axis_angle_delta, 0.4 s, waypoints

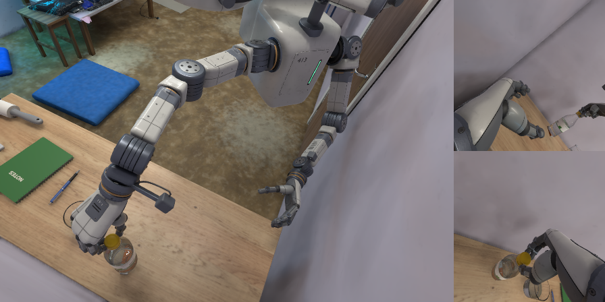R 451 -678 228, 3 -5 -100, 52 -85 6, 21, tips 18 24 124, 20 63 125, 6 56 125, -10 43 56, -22 41 51. L 456 -252 130, -1 -100 2, -100 1 -3, 85, tips 15 3 125, 21 -97 125, 4 -97 125, -12 -97 121, -28 -98 106. Camera 649 -569 792, -50 32 -80, 34 93 15

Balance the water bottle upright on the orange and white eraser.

right position: 0.6 0.5 -0.1; gripper: 0.6; thumb: 0.0 3.0 -1.1; index: 0.0 -2.4 -1.0; middle: 0.0 -0.7 -0.3; ring: 0.0 0.0 0.0; little: 0.1 -0.1 0.1
left position: 0.0 0.0 0.0; gripper: 8.6; thumb: 0.0 0.0 0.0; index: -0.1 0.0 0.0; middle: 0.0 0.0 0.0; ring: 0.0 0.1 0.0; little: 0.0 0.0 0.0
